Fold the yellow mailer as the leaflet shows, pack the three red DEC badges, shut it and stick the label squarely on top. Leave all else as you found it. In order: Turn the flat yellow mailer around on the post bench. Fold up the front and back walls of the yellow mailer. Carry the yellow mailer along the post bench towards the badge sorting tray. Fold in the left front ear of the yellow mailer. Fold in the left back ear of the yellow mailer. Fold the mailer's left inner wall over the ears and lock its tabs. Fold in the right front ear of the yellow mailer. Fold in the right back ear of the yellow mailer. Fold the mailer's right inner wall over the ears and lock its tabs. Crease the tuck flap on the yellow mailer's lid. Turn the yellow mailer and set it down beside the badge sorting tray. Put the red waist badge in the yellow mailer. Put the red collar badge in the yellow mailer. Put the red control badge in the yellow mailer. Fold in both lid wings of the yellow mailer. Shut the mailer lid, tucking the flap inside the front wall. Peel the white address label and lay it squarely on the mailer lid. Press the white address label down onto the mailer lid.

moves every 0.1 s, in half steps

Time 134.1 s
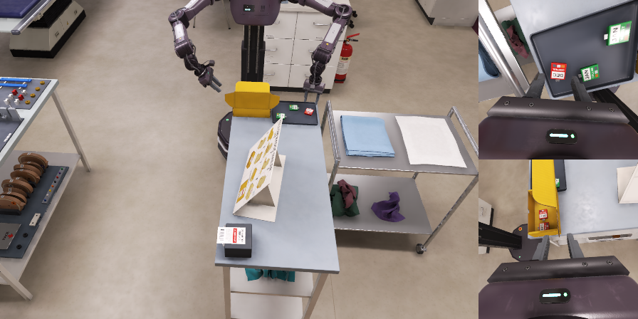C547 R475787648565576506495512401035e418726717 L602818658498600496409500541053e637717720

hold
hold
L496544499499500501504
L494584497e472534475
L496576499e472530475
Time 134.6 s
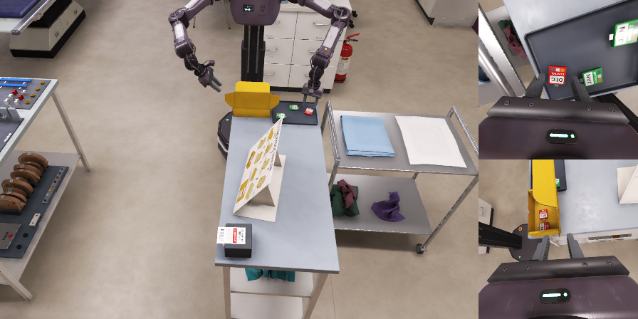C547 R475787648565576506495512401035e418727717 L601827658497600496409499541053e634721718

L497546497499498499500
L499534501
L500530503
L500518506
L500504503
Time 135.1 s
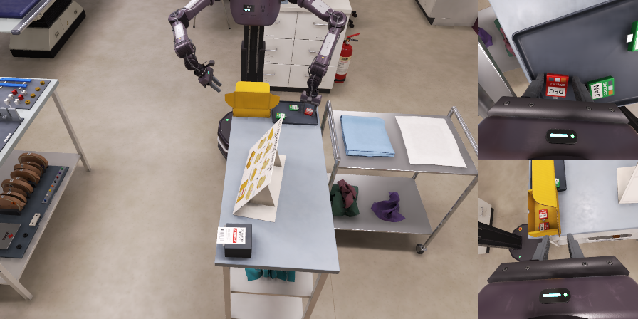C547 R475787648565576506495512401035e417727717 L601838658498600495409500540057e631726716

hold
hold
L499498501500500500495
hold
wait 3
L501498501500500500495
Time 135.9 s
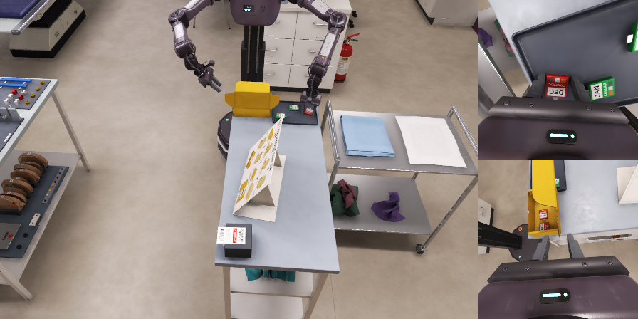C547 R475787648565576506495512401035e418727717 L601838657498600495409500540052e631726716

hold
L500498503500500500495
hold
L500498503500500500495
hold
L500498503500500500495
L499494501
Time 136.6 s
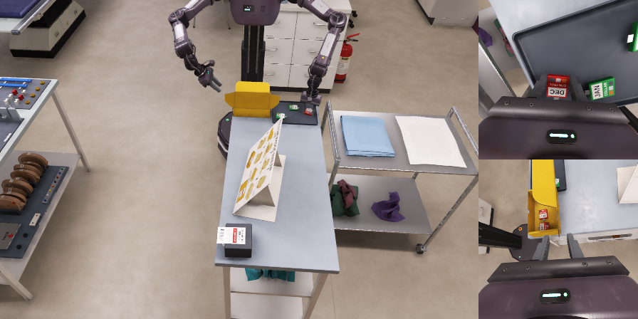C547 R475787648565576506495512401035e417727717 L601838657498600495409500541043e631726716

L499478501
L500456503
L497430503499502499500
L490414507499506499500
L475426511497512500500
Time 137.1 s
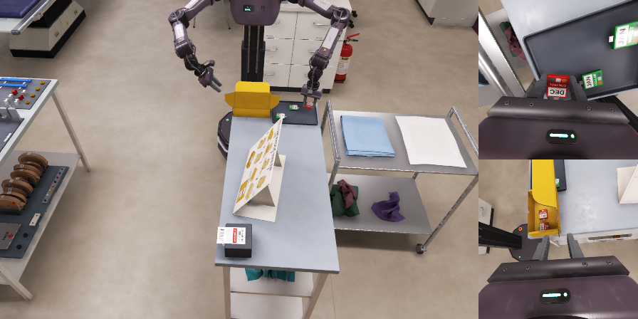C547 R475787648565576506495512401035e417727717 L601826657498600494409501542043e636720719

L459450516496520499500
L444468520496528496500e493486487
L434480524496532496500
L428486527494534497500
L428488527494534497500
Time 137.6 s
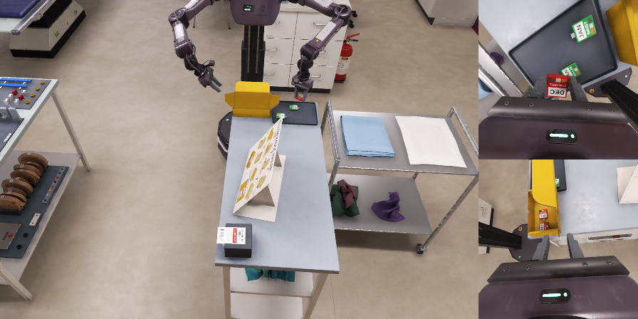C547 R475787648565576506495512401035e418726717 L587815662499600491422505562043e635717718

L428486527493536496500
L428486527493536496500
L427486529493534496500e470496468
L428486527493534496500e466498466
L427486526493536496500e463502466
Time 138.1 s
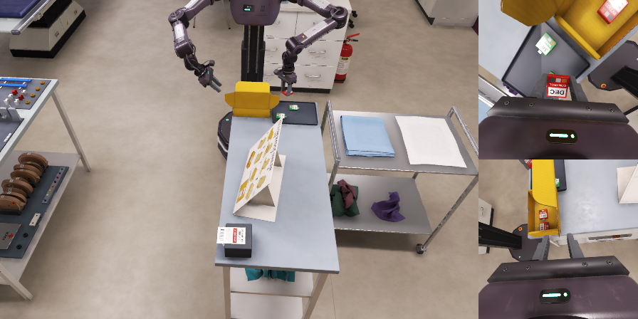C547 R475787648565576506495512401035e418726717 L565811671499599484450514586043e629717711

L428488527496536496500
L432490523496532496500
L432494517494532497500
L431502507493532496500
L428510499493532496500
